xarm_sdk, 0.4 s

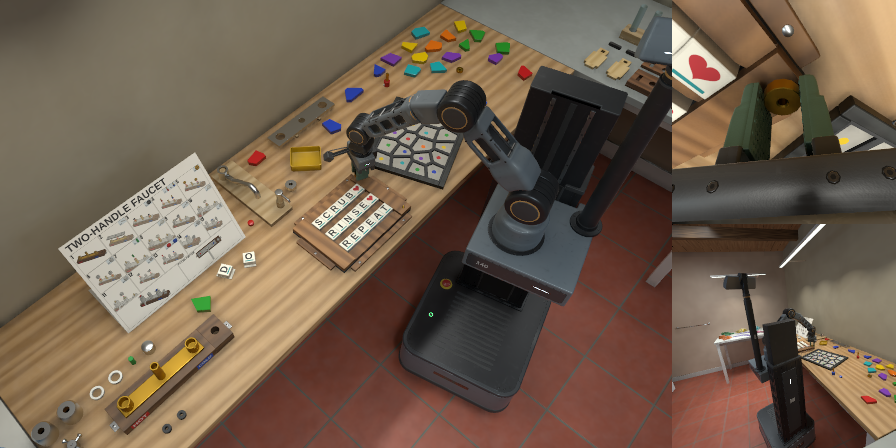R 54 -502 45, 0 -1 -100, -63 -78 0, 25. Base. Camera 1100 3 1419, -50 -28 -82, -48 88 -1
arm.set_servo_cartesian([54.4, -501.6, 44.7, 179.7, -0.3, -39.1])
arm.set_gripper_position(225)
base.move(0.0, 0.0, 0.0)

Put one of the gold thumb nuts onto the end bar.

arm.set_servo_cartesian([58.9, -500.5, 43.5, 180.4, -0.2, -95.8])
arm.set_gripper_position(113)
base.move(-0.1, 0.0, 0.0)
